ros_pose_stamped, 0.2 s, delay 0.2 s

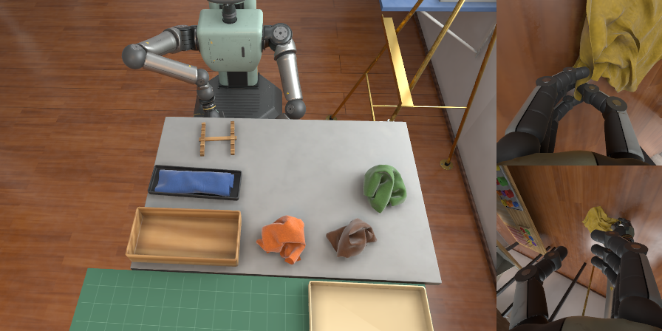R 490 -52 471, 49 20 -85, -86 0 -50, 35, tips 0 -27 145, 23 25 147, 0 25 147, -23 25 147. L 484 112 43, 35 0 -94, 94 -2 35, 0, tips 0 4 144, 23 5 143, 0 -11 150, -23 3 143. Base. Camera 1536 192 1870, -54 -6 -84, -5 100 -4
right_pose: {position: {x: 0.4896, y: -0.0520, z: 0.4714}, orientation: {x: -0.697, y: 0.661, z: -0.113, w: 0.253}}
right_gripper: {position: 0.0347}
right_thumb: {thumb_x: 0.0000, thumb_y: -0.0270, thumb_z: 0.1449}
right_index: {index_x: 0.0230, index_y: 0.0254, index_z: 0.1467}
right_middle: {middle_x: 0.0000, middle_y: 0.0254, middle_z: 0.1468}
right_ring: {ring_x: -0.0230, ring_y: 0.0254, ring_z: 0.1470}
left_pose: {position: {x: 0.4840, y: 0.1124, z: 0.0427}, orientation: {x: 0.702, y: 0.689, z: 0.129, w: 0.123}}
left_gripper: {position: 0.0000}
left_thumb: {thumb_x: 0.0000, thumb_y: 0.0041, thumb_z: 0.1437}
left_index: {index_x: 0.0230, index_y: 0.0046, index_z: 0.1433}
left_middle: {middle_x: 0.0000, middle_y: -0.0109, middle_z: 0.1500}
left_ring: {ring_x: -0.0230, ring_y: 0.0032, ring_z: 0.1435}
base: {forward: 0.0000, left: 0.0000, turn_left: 0.000}

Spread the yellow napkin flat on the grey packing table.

right_pose: {position: {x: 0.4896, y: -0.0519, z: 0.4713}, orientation: {x: -0.698, y: 0.661, z: -0.113, w: 0.252}}
right_thumb: {thumb_x: 0.0000, thumb_y: -0.0271, thumb_z: 0.1449}
right_index: {index_x: 0.0230, index_y: 0.0248, index_z: 0.1466}
right_middle: {middle_x: 0.0000, middle_y: 0.0255, middle_z: 0.1467}
right_ring: {ring_x: -0.0230, ring_y: 0.0248, ring_z: 0.1469}
left_pose: {position: {x: 0.4878, y: 0.1232, z: 0.0996}, orientation: {x: 0.706, y: 0.688, z: 0.106, w: 0.129}}
left_thumb: {thumb_x: 0.0000, thumb_y: -0.0089, thumb_z: 0.1370}
left_index: {index_x: 0.0230, index_y: 0.0051, index_z: 0.1431}
left_middle: {middle_x: 0.0000, middle_y: 0.0073, middle_z: 0.1425}
left_ring: {ring_x: -0.0230, ring_y: 0.0029, ring_z: 0.1435}
